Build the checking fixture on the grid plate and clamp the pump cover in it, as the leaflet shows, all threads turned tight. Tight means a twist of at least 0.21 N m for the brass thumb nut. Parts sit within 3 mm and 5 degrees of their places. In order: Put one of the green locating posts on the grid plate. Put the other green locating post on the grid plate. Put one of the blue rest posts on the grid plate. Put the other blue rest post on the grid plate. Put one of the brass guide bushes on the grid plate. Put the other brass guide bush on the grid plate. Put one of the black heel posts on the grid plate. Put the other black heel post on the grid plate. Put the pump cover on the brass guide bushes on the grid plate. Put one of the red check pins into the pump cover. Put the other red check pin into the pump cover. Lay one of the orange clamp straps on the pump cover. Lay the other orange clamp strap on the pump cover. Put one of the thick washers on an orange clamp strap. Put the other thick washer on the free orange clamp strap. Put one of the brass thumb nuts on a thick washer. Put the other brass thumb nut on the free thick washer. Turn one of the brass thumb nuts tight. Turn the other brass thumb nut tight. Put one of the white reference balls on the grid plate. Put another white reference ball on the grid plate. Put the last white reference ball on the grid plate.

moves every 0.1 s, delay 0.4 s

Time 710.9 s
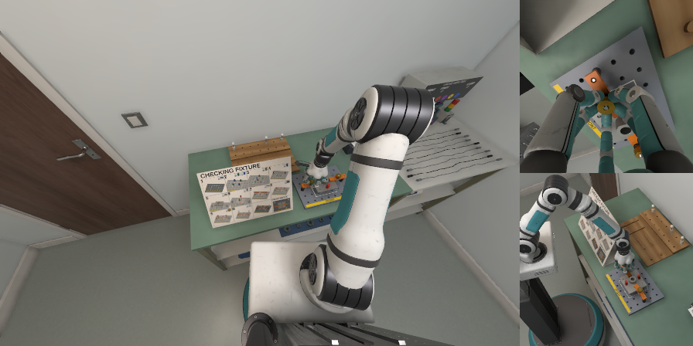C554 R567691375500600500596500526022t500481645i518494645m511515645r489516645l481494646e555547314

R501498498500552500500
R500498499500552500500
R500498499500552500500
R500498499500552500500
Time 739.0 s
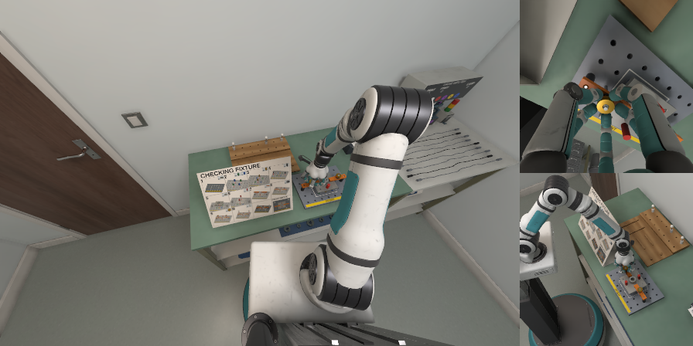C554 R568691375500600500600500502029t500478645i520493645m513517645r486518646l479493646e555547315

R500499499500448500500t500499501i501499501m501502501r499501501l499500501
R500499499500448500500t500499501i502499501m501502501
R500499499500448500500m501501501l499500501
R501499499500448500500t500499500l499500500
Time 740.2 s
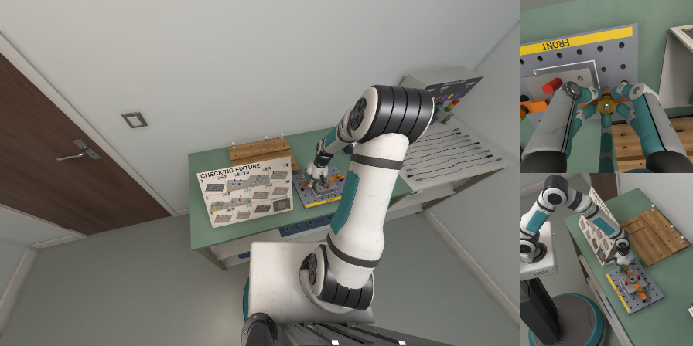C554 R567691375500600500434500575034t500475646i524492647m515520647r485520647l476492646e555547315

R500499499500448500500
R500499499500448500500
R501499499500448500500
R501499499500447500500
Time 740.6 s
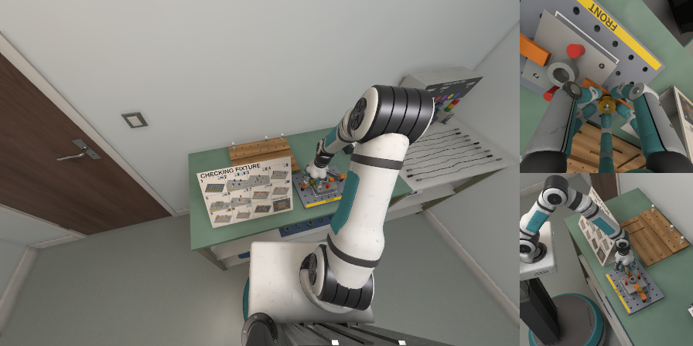C554 R568691375500600500400500496034t500475646i524492647m515520647r485520647l476492647e555547315

R500499499500454500500
R500499499500474500500
hold
hold
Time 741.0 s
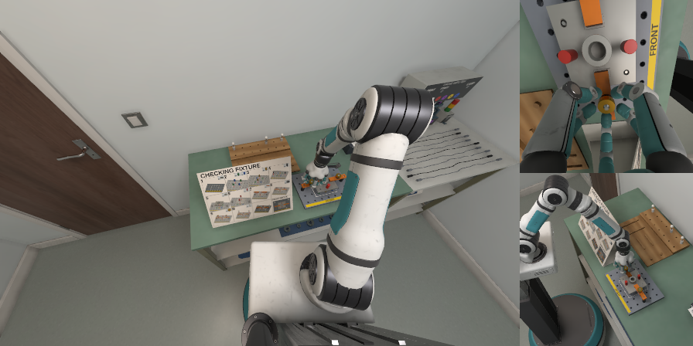C554 R568691375500600500433500426034t500475646i524492647m515520647r485520647l476492647e555547315

Rm499499500r501499500
R500500499500502500500t500504500i496502500m497496500r503496500l504501500
R500500499500505500500
R501499499501510500500t500505500i495502500l505501500
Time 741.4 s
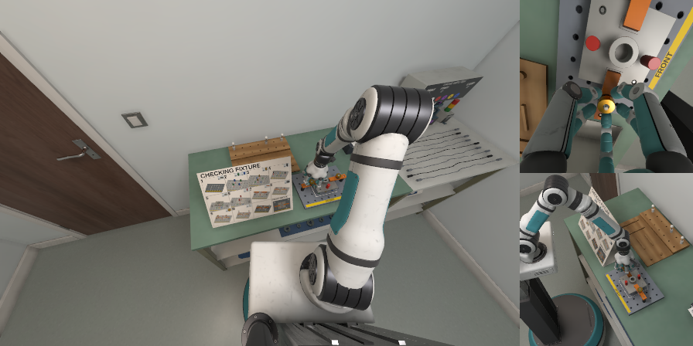C554 R568691375500600500461500408034t500475646i524492647m515520647r485520647l476492647e555547315

R501499499501526500500t500502499i497501498m498497498r502497498l503501498
R501499499500543500500t500505497i492502496m494492495r506492495l508503496
R501499500500550500500t500507496i490503494m493490493r507489493l511503494
R501499500500552500500t500508496i489504494m492489493r508487492l513503493
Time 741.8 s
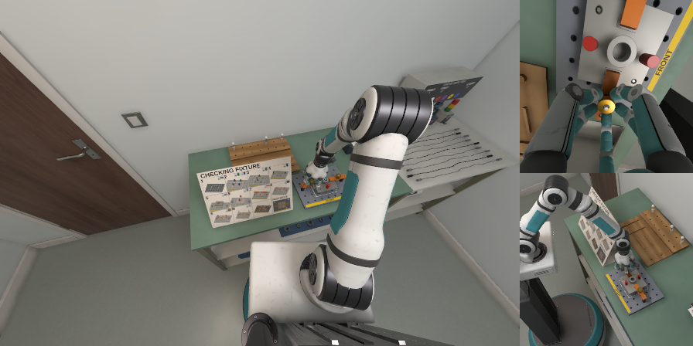C554 R567691375500600500457500410028t500478646i522493647m513518647r487518647l478493647e555547315

R501498500500553500500t500509495i487505493m490488492r508485491l515503492
R501498500500552500500t500510495i485505492m489487491r509484490l517504491
R501498500501552500500t500510494i485505491m488487490l517504490
R501498500501553500500
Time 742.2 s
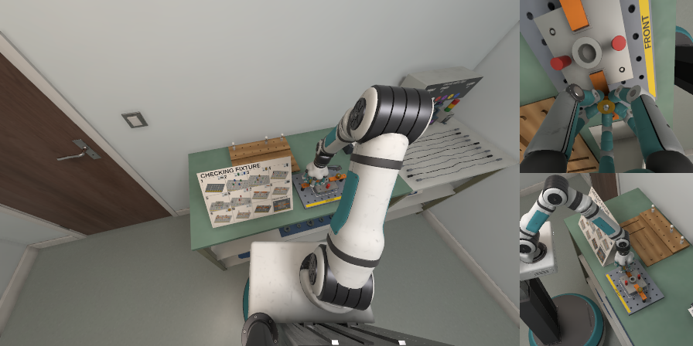C554 R568691375500600500411500454023t500480645i518494645m512515646r489517646l481494646e555547315

R501498500500553500500r509484490
R501498500500552500500t500510495
R501498500500552500500
R502497499500552500500
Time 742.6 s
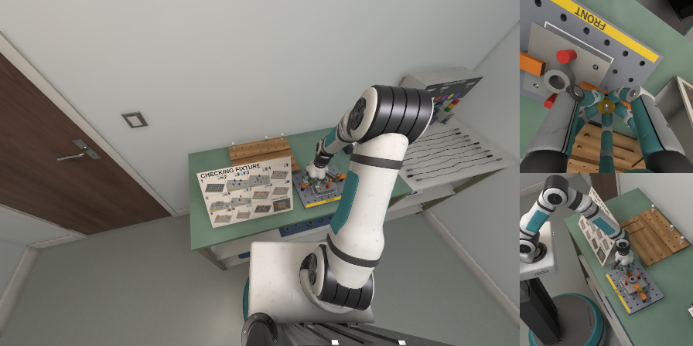C554 R567691375500600500405500531022t500481645i518494645m512515646r490516646l481494645e555547315

R502498499500552500500
R502498499500552499500
R502497499500553499500i485506492r508483490l516505491
R501498499501553500500
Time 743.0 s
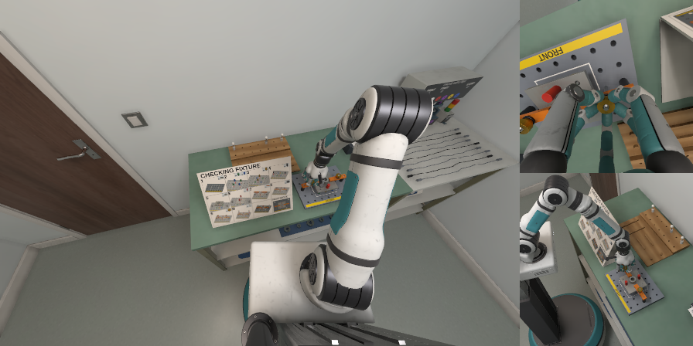C554 R567691375500600500455500589022t500481645i518494645m512515645r490516646l481494645e555547315

R501498499501552500500
R502497499500552500500
R501498499500552500500
R501498499500553500500
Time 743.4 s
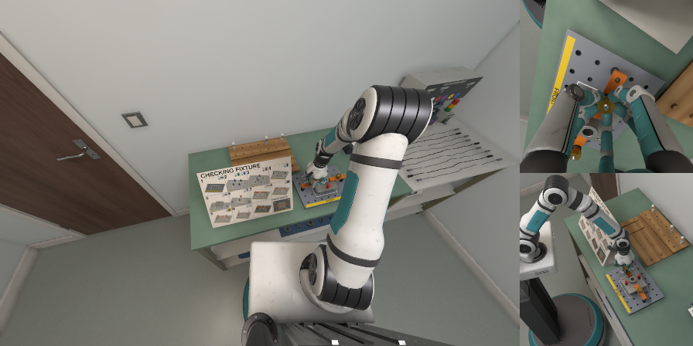C554 R567691375500600500532500595022t500480645i518494645m512514645r490516646l481494645e555547315

R501497498500553500500t500509495i488506493m489491493r506486492l514504492
R501498499500552500500t500507497i491506495m491494495r503488494l511502494
R501498499501552500500t500509495i488507492m488492493r504485492l514502492
R501497499501553500500t500510494i487508491m487490491r505483490l517502491
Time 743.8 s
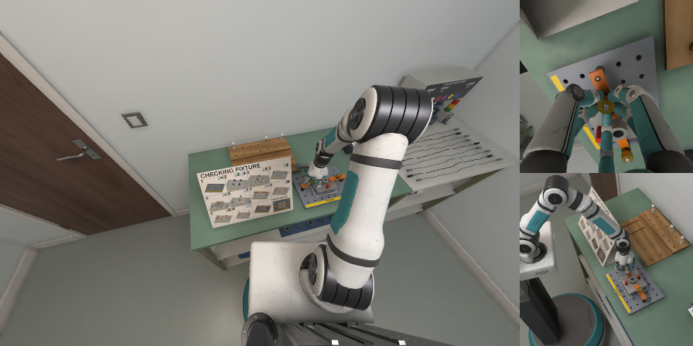C554 R567691375500600500589500545022t500480645i517493645m512514645r490516646l481494645e555547315

R501498499500552500500t500511494i486510491m486490491r505481490l518501490
R501498499500541500500i488512491m484492491l519498490
R500497499500528500500i489514491m485493492r503481490l520494490
R500497499500521500500
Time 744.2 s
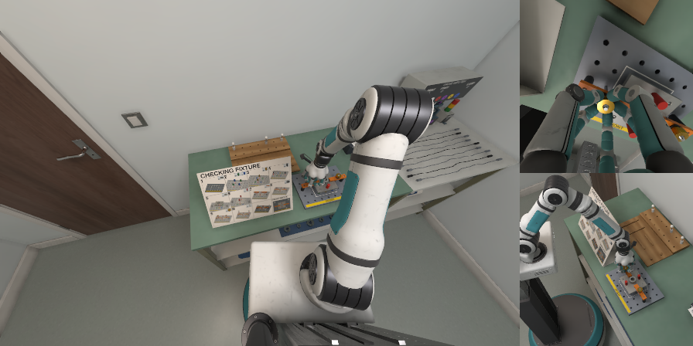C554 R567691375500600500598500478023t500480645i517492645m513514645r490517646l480495645e555547315

R500498499500519500500i489515491m484494492r501480490l521492490
R500499499500496500500
Rt500512494r500479490l521490490
hold
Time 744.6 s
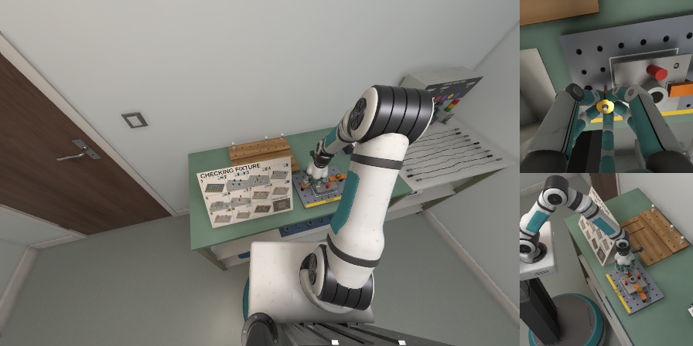C554 R568691375500600500565500424022t500480645i516491645m513512645r492517645l480498645e555547315

R500499499
hold
R500499499500506500500t500514492i486512490m485491491r504478488l525493487
R500499499500524500500t500516491i484512488m484489489r505477486l527494485
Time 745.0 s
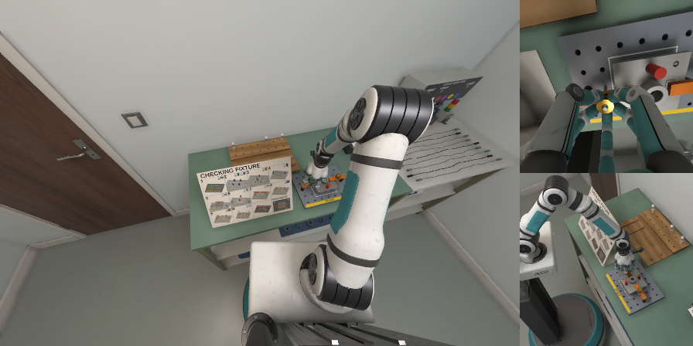C554 R568691375500600500566500425021t500480645i517494645m511514645r490516646l480495646e555547315

R500499499500541500500i483512488m483489489r505476486l528493484
R500499499500548500500l528494484
R499499499500545500500t500516491i484506490r504473485l522509486
R497499498500528500500i488503492m484491490r503472484l511520491
Ri490503494r501470484l512522489
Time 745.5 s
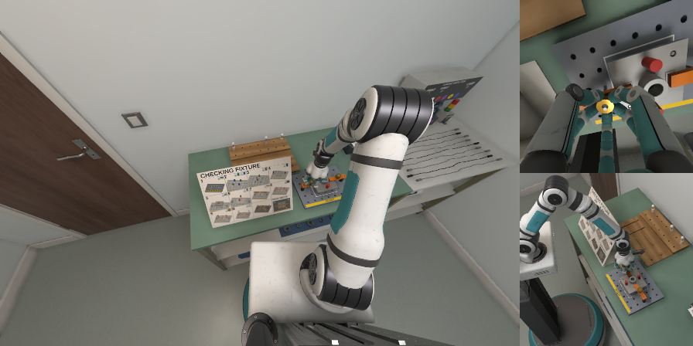C554 R568691375500600500548500412021t500480645i517497644m511513645r491516645l482490646e555547315

Rm485492491l512520490
R496499498500501500500
Rt501513492i491504494m485493491l514519489
R499499499500500500500i491504495r501469483l515518488
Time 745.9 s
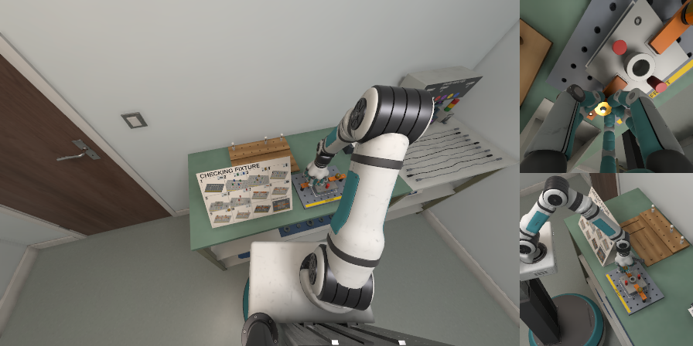C554 R568691375500600500499500400019t500482644i513498642m509511644r493519646l490482642e555547315

Ri492504495
Rm485494492
Rt500512493i493503496
R500499499l516518487
Rm485494492
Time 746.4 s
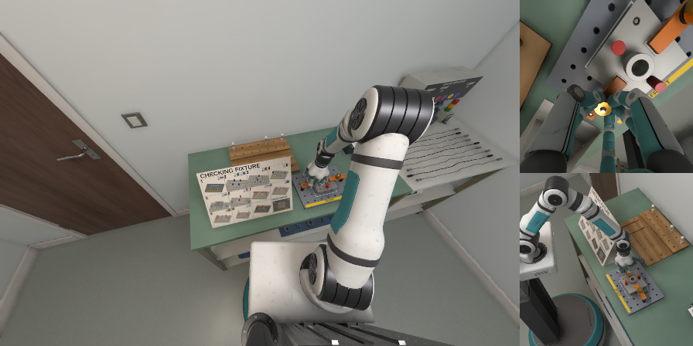C554 R569691375500600500499500400019t500483644i513498642m509512644r492519646l489483642e555547315

R499499499i495502497m485495492
Rl517518486
R500499499
hold
Ri496502498
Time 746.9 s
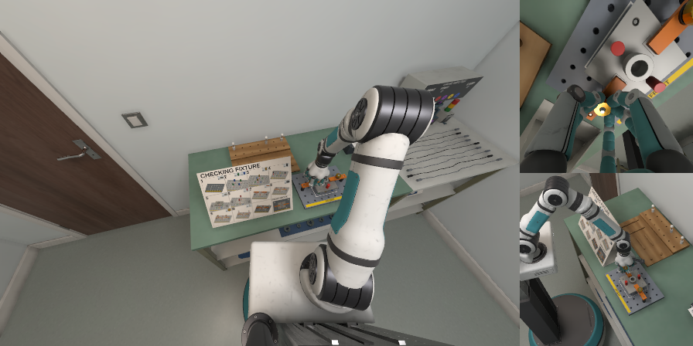C554 R569691375500600500499500400019t500483644i512498642m507512644r492519646l488483642e556547315

Ri497502498m486495492l517519485
hold
R498499499t500506496i499501499m494497496r501483492l509509493
R495499498t500499500i500499500m500499500r500499500l498500501
R494499498t500499500m500501500r499500500l497500501
R495499498500501500500t500499500i500500499m499501500r499500500
Ri500500499m498501499r498500500l498501500
Rt500499500m498501499l498500500
Rt500495499i503498499m499504498r496503499l495499500
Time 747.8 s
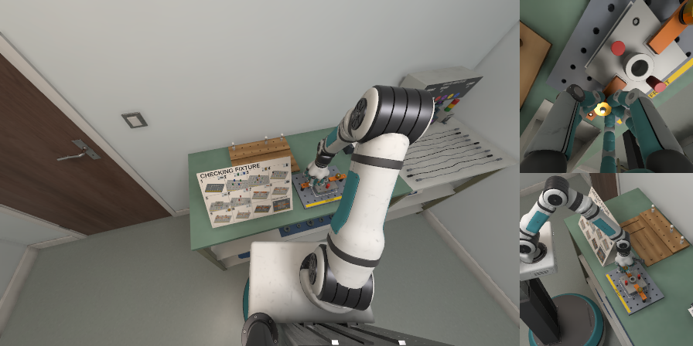C554 R568691375500600500499500400021t500482644i513498643m509512645r493521646l487482642e555547315

Rt500491501i509495501m503509500r493504500l491504502
Rt500491501i512493502m505510500r493502500l491507503
Rt500495502i510494503m506507502l492507503
Ri505498502m504503501l495505502
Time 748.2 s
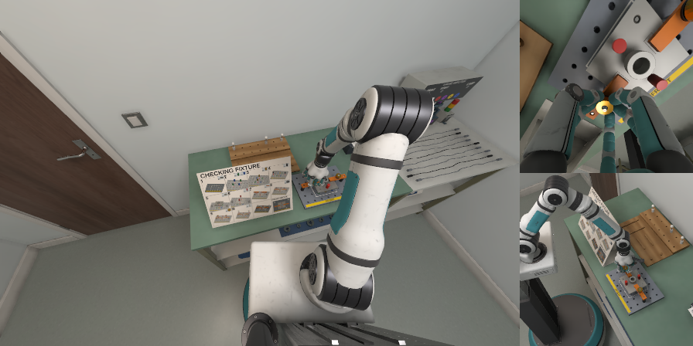C554 R568691375500600500498500400026t500480645i516497644m512515645r491522646l484482643e555547315

Ri501500501m502500501r499500500
hold
hold
hold
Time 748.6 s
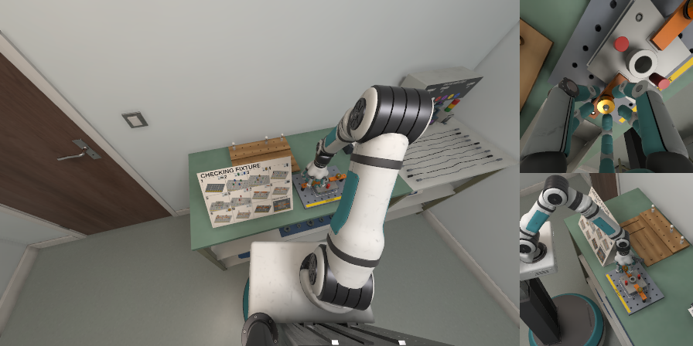C554 R568691375500600500498500400042t500471646i528491646m516524646r484524646l474489646e555547315

hold
R500489500501498500500
R499480503501495500500
R494479517502487500500r499500500
R489484533503477500500
R485490545505469499500
R483496549506464499500
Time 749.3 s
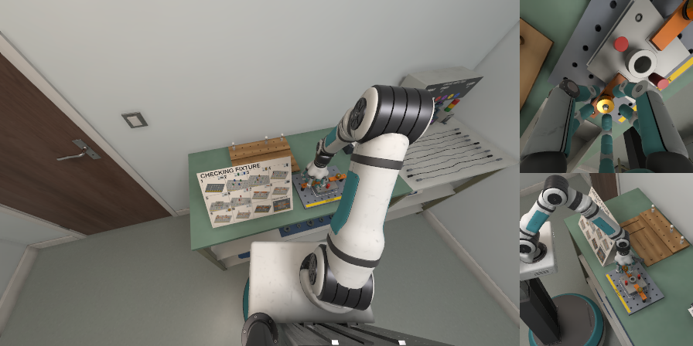C554 R568690375500600500499500400042t500471646i528491646m517524646r484524646l473491646e555546314

R483498548506462498500
R484499546506462497500
R485499545507462496500
R486499544507462495500
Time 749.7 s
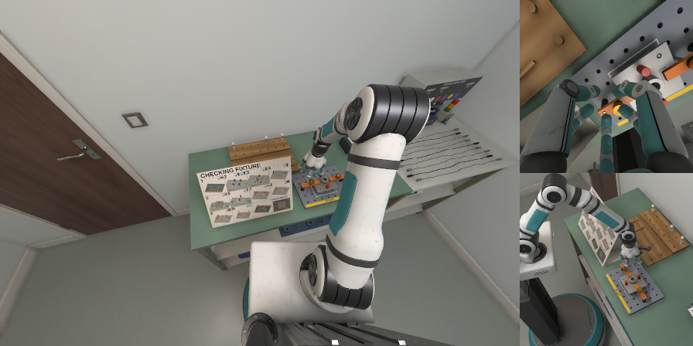C554 R563683388500600505531505405043t500471646i528491646m517524646r483524646l473491646e552547315

R486499543507462494500
R485499543507462494500
R485499543507463493500
R486499543507463492500
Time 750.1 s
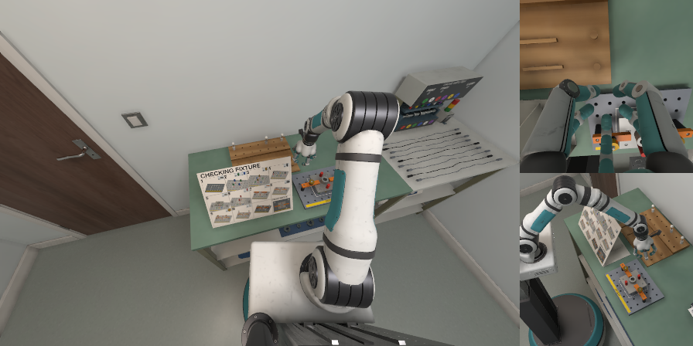C554 R556683409500599513578508438043t500471646i528491646m517524646r483524646l473491646e550555324

R485499543507462491500
R485499544507463490500
R484500547507464490500
R484500548506464489500
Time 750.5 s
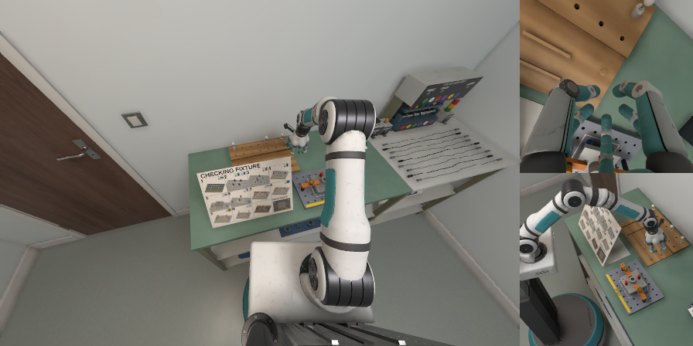C554 R550683429499598522600503491043t500471646i528491646m517524646r483524646l473491646e547564331

R486501543506469490500
R488503538506475491500
R491505529505481493500
R494508518503487495500
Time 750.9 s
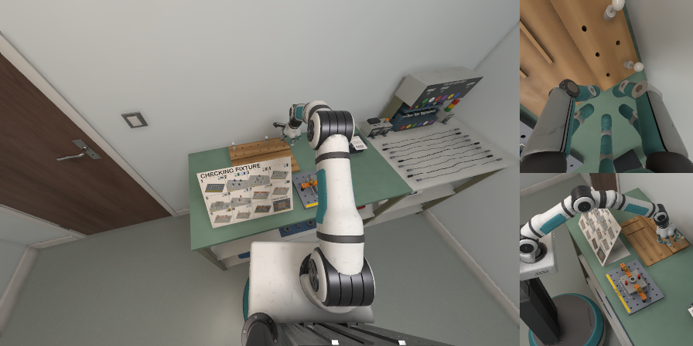C554 R542683450499595530589487545043t500471646i528491646m517524646r483524646l473491646e544577339

R497506509502493498500
hold
hold
hold
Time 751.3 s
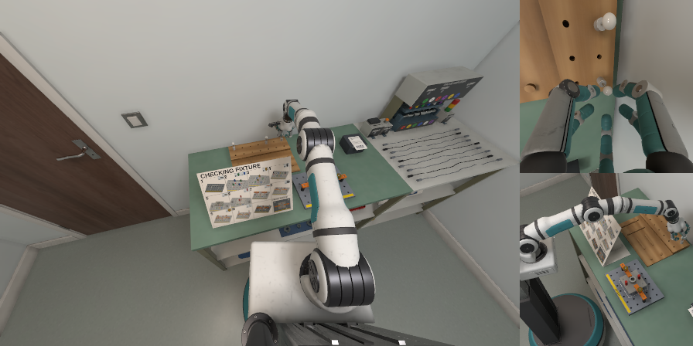C554 R537685467499593536562472574043t500471646i528491646m517524646r483524646l473491646e541597346

hold
Rt500502500i499500500m499499500r501499500l501501500
Rt500504500i496501500m498497500r502497500l504502500
Rt500504500
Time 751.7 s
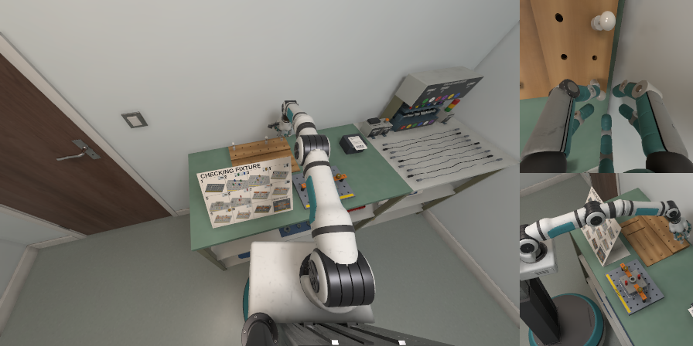C554 R536687469498593538556470577043t500471646i528491646m517524646r483524646l473491646e541603347

Rt500504500i496501500m498496500r502497500l504501500
Rt500504500i496501500m497496500r502497500l504501500
Ri496501500r502497500
Rt500504499i494502498m496495498r504495498l506502498
Rt500514493i481506489m488484489r512483489l520506489
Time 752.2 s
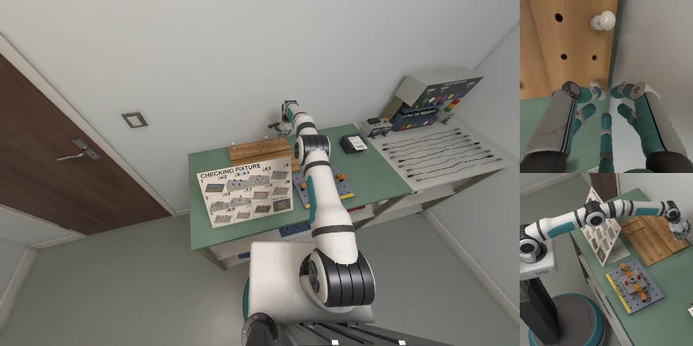C554 R536687469498593538557470577036t500475646i525492646m516521646r485521646l476492646e541602347

Rt500500501i500500501m500500501r501499501l500500501
Rt500504498i494502497m496495497r504495497l506502497
Rt500493503i509497505m505507505r495507505l490497505
Rm504505503r496505503
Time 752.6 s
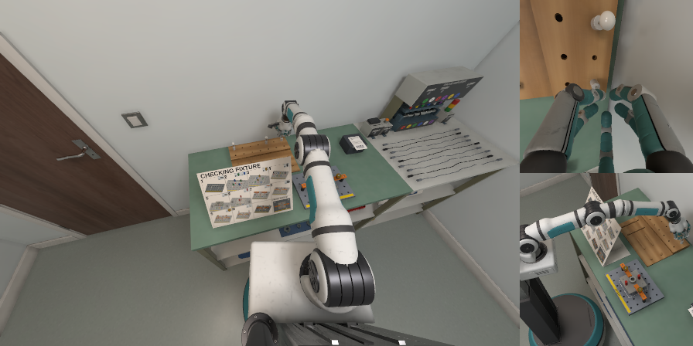C554 R536687470498593538557470577025t500480646i519494645m512516645r488517645l481494645e541602347

hold
Rt500498501
hold
hold
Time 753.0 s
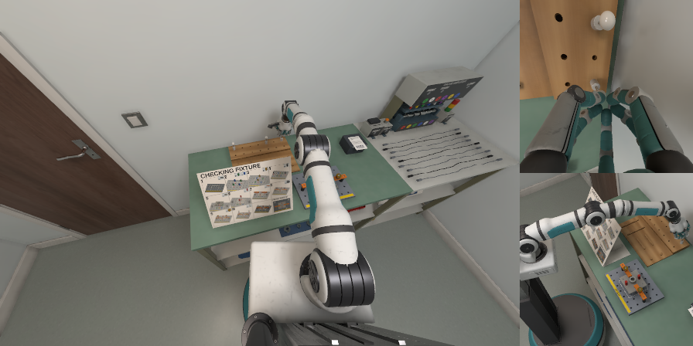C554 R536687470498593538557470577018t500482645i516495644m510513644r490514644l484495644e541602347

R501498498
hold
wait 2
R501510498500499500500
R501520497
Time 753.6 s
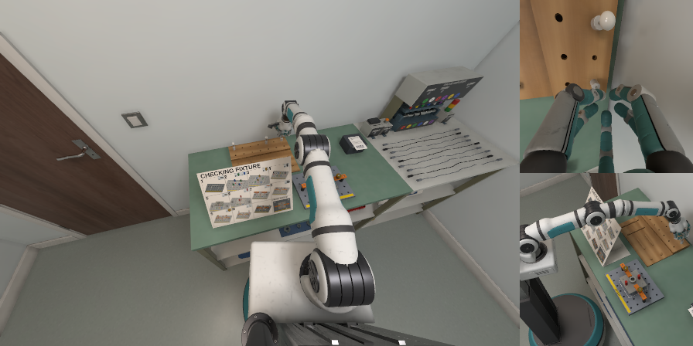C554 R536686469498593538557470577027t500478646i520493646m513517647r488517646l479493646e541602347

R502523498
R501520499
R501518498
R501515498
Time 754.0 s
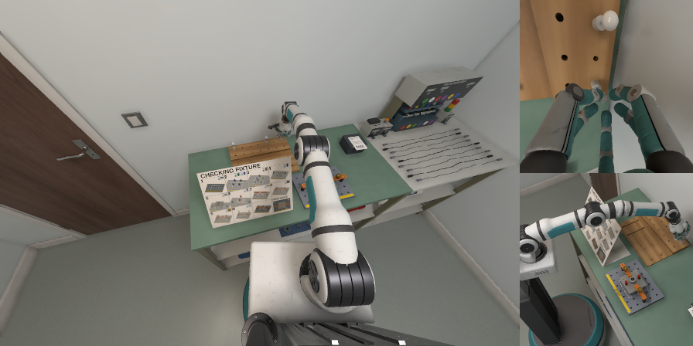C554 R536690469498593537556470577027t500478646i520493646m513517647r488517646l479493646e541603347

R501511498
R501508498
R501504498
hold
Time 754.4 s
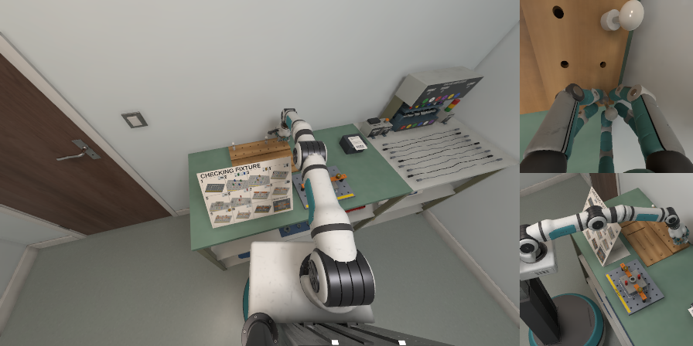C554 R536699469498593537556470577027t500478646i520493646m513517647r488517646l479493646e541610348

hold
Rt500501500i500500501m499499500r501499500l501501500
Rt500504500i496501500m497496500r503496500l504502500
Rt500504500i496502500
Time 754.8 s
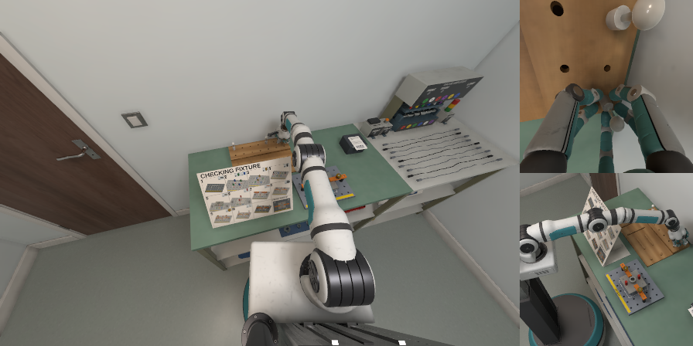C554 R536702469498593537556470577027t500479646i520493646m513517647r488517646l479493646e541614348

Rt500504500i495502500m497496500r503496500l505501500
Rt500502499i496502498m497496498r503496498l504501498
Rt500510494i486505491m491487491r509488491l514504491
Rt500517490i477507484m485480483r514480484l523508484
Rt500519487i475508481m483478480r516478480l526509481
R501497499t500520487i475509481m483478480r516478480l527509480
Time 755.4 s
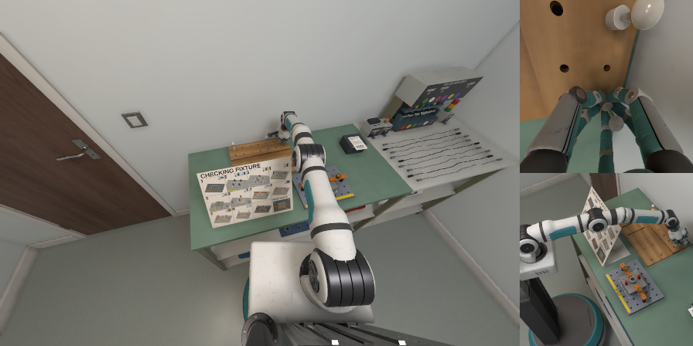C554 R536702469498593538556470577018t500483646i516495647m510514647r490513647l484495647e541614348

R501488499500499499500i474509481m483478480r517478480
R501480497500498499500t500520487i474509480m483477479r517477479l528509479
R503479487499494499500t500522486i472509478m482476477r518475477l530510477
R507484475498490499500t500522485
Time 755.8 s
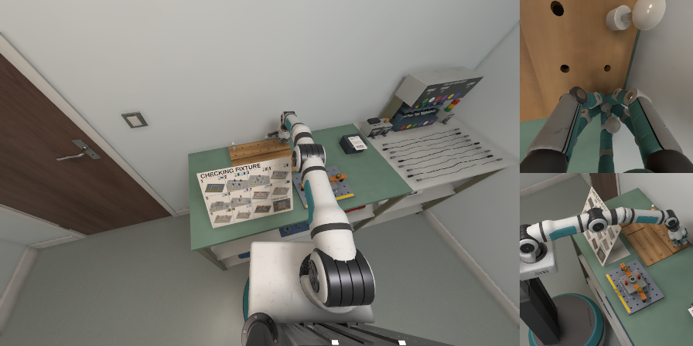C554 R536702469498593537556470577012t500485645i513495644m508511645r492511645l486495645e541614348

R509487466497487498500l529509477
R510493458496482497500r518475476
R511498453496478497500
R513500449495475497500
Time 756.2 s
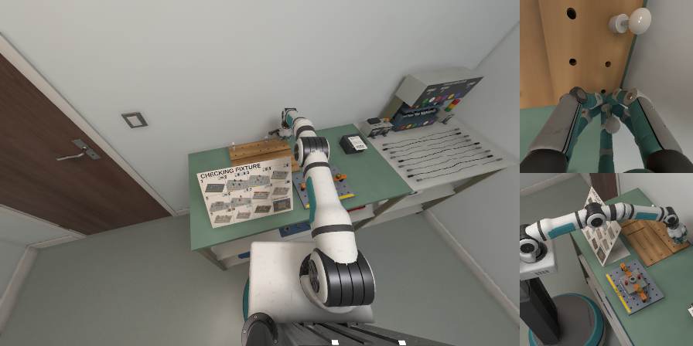C554 R537696466497593536550470581012t500486645i513496644m508511645r492511645l486496645e541605347

R514500447495473497500
R513500447495471498500
R514501447496471499500
R513501447497471500500
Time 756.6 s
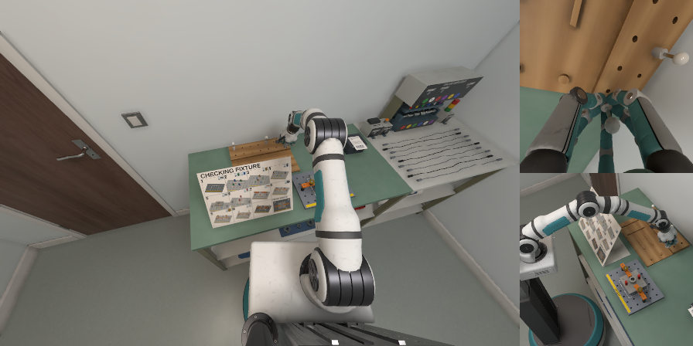C554 R540693450493595531528472592012t500486645i513496644m508511645r492511645l486496645e544583342

R513501446497471500500
R513501447497472501500
R513502448498474502500
R512504452499477502500
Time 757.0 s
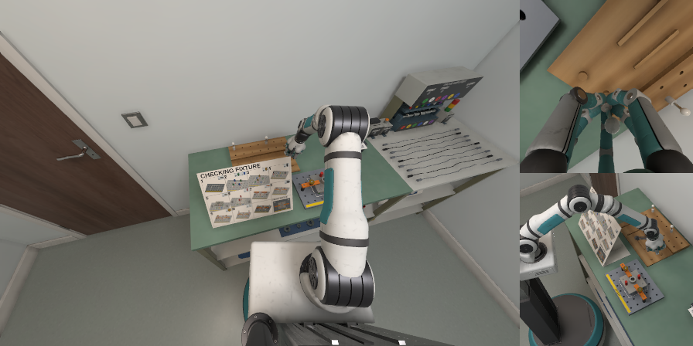C554 R546694424484597520482478596012t500486645i513496644m508511645r492511645l486496645e549569335

R510506459499482501500
R507509473499488501500
R504509486500492501500
R502505494
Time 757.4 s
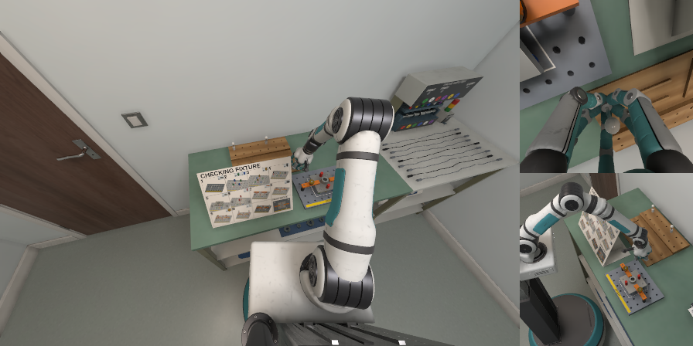C554 R550695404477597510449479584012t500486645i513496644m508511645r492511645l486496645e554560328

hold
R500499499499500500500
hold
R500499499
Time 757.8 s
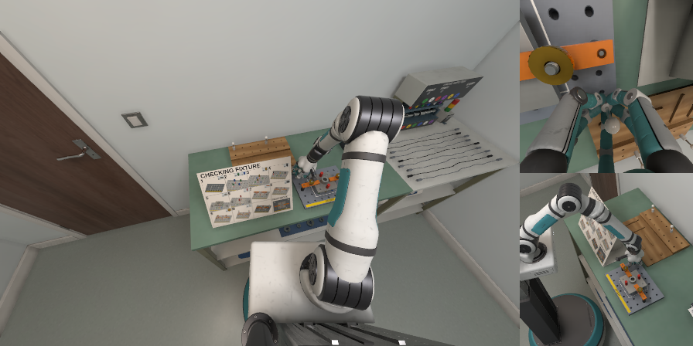C554 R553699392474596505434478572012t500486645i513496644m508511645r492511645l486496645e557558326

Rm482476478l530508477
hold
R500500499500500498500
R499503500501500496500
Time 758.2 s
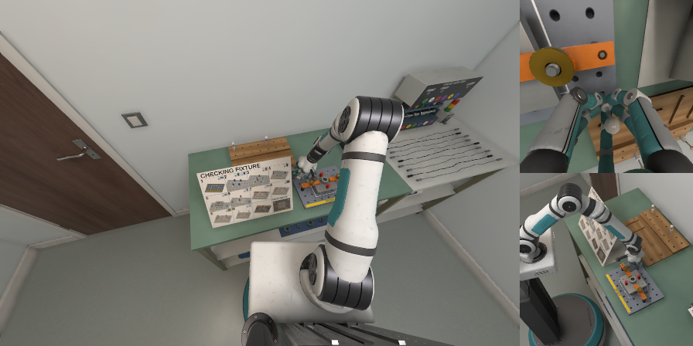C554 R553699391474596504433479571012t500486645i513496644m508511645r492511645l486496645e557559326

R499504500
R500504499500500499500
R501505499
R500505499
R500504499
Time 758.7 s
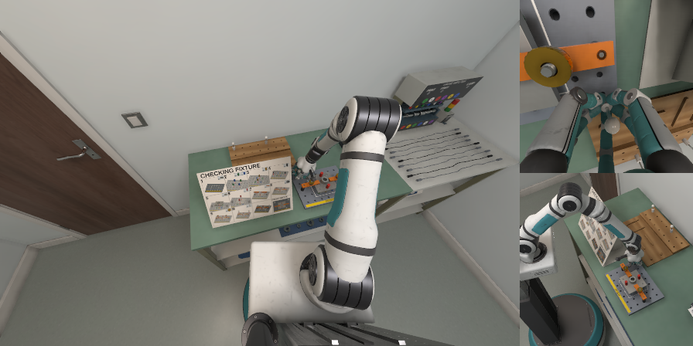C554 R553700391477597505432480571012t500486645i513496644m508511645r492511645l486495645e556559326

R501504499
R501503499
hold
hold
